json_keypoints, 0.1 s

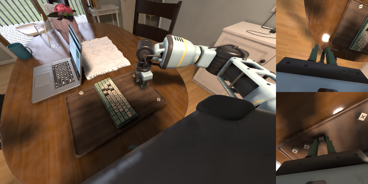R 515 -237 26, 0 0 -100, -98 17 0, 25. L 406 263 259, -1 0 -100, 11 -99 0, 25. Base. Camera 212 -36 428, 53 -29 -79, -48 -88 0
{"right": {"points": [515.1, -236.5, 145.5, 537.0, -240.5, 25.4, 492.3, -232.7, 25.6]}, "left": {"points": [407.1, 263.2, 379.3, 408.2, 240.3, 259.4, 403.0, 285.5, 259.3]}, "base": [0.0, 0.0, 0.000]}

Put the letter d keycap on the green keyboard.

{"right": {"points": [514.1, -236.1, 145.6, 530.5, -239.5, 25.7, 498.6, -233.9, 25.5]}, "left": {"points": [407.4, 263.1, 379.4, 408.5, 240.3, 259.5, 403.3, 285.4, 259.4]}}
